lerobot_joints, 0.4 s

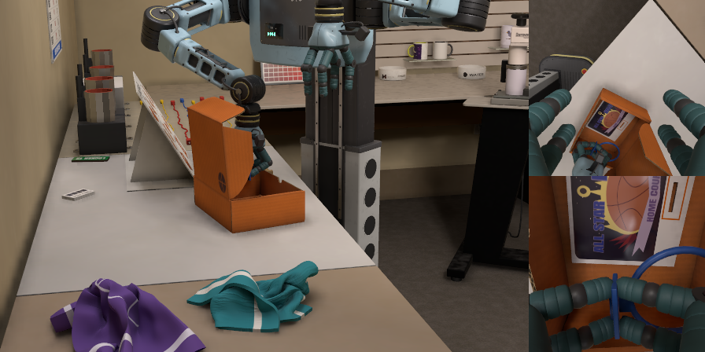R joints 82 5 -117 102 73 -67 127, 320 32 68, 4 -3 -100, 92 -40 4, 0, tips 19 -9 108, 19 6 108, -19 7 108, -19 -7 108. L joints 88 83 -73 125 -82 102 48, 371 325 328, 0 0 -100, 100 8 0, 81, tips 19 49 131, 19 -48 131, -19 -48 131, -19 48 131. Torso joints 808. Base. Camera 1665 1313 575, -72 -65 -26, -67 74 -2
{"right_j1.pos": 81.7, "right_j2.pos": 5.2, "right_j3.pos": -117.0, "right_j4.pos": 102.2, "right_j5.pos": 72.8, "right_j6.pos": -67.0, "right_j7.pos": 126.8, "right_grip.pos": 0, "right_thumb_x.pos": 18.6, "right_thumb_y.pos": -8.6, "right_thumb_z.pos": 108.0, "right_index_x.pos": 18.6, "right_index_y.pos": 6.0, "right_index_z.pos": 108.3, "right_middle_x.pos": -18.6, "right_middle_y.pos": 7.4, "right_middle_z.pos": 107.9, "right_ring_x.pos": -18.6, "right_ring_y.pos": -7.1, "right_ring_z.pos": 107.8, "left_j1.pos": 87.5, "left_j2.pos": 82.8, "left_j3.pos": -72.9, "left_j4.pos": 124.9, "left_j5.pos": -81.9, "left_j6.pos": 102.1, "left_j7.pos": 47.7, "left_grip.pos": 72, "left_thumb_x.pos": 18.8, "left_thumb_y.pos": 48.7, "left_thumb_z.pos": 131.1, "left_index_x.pos": 18.6, "left_index_y.pos": -48.1, "left_index_z.pos": 130.9, "left_middle_x.pos": -18.6, "left_middle_y.pos": -48.3, "left_middle_z.pos": 131.0, "left_ring_x.pos": -18.6, "left_ring_y.pos": 48.5, "left_ring_z.pos": 131.3, "t1.pos": 808.1, "forward.pos": 0.0, "left.pos": 0.0, "turn_left.pos": 0.0}

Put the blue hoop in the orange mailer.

{"right_j1.pos": 75.7, "right_j2.pos": 4.3, "right_j3.pos": -120.8, "right_j4.pos": 95.3, "right_j5.pos": 67.7, "right_j6.pos": -62.3, "right_j7.pos": 125.1, "right_grip.pos": 0, "right_thumb_x.pos": 18.5, "right_thumb_y.pos": -2.8, "right_thumb_z.pos": 104.2, "right_index_x.pos": 18.6, "right_index_y.pos": -3.7, "right_index_z.pos": 100.4, "right_middle_x.pos": -18.6, "right_middle_y.pos": -2.5, "right_middle_z.pos": 100.1, "right_ring_x.pos": -18.6, "right_ring_y.pos": 2.6, "right_ring_z.pos": 100.0, "left_j1.pos": 87.8, "left_j2.pos": 82.9, "left_j3.pos": -73.4, "left_j4.pos": 124.8, "left_j5.pos": -81.9, "left_j6.pos": 102.0, "left_j7.pos": 47.6, "left_grip.pos": 72, "left_thumb_x.pos": 18.9, "left_thumb_y.pos": 48.9, "left_thumb_z.pos": 131.1, "left_index_x.pos": 18.6, "left_index_y.pos": -48.5, "left_index_z.pos": 130.9, "left_middle_x.pos": -18.6, "left_middle_y.pos": -49.1, "left_middle_z.pos": 131.4, "left_ring_x.pos": -18.6, "left_ring_y.pos": 48.9, "left_ring_z.pos": 131.0, "t1.pos": 808.4, "forward.pos": 0.0, "left.pos": 0.0, "turn_left.pos": 0.0}
